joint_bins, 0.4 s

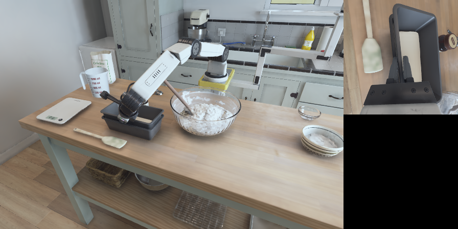R joints 12 67 44 -41 88 -103, 661 -246 93, -36 -59 -72, -89 0 45, 10. Camera 1194 214 542, -76 -35 -54, -40 91 -2

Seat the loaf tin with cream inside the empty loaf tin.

129 127 130 129 126 128 144
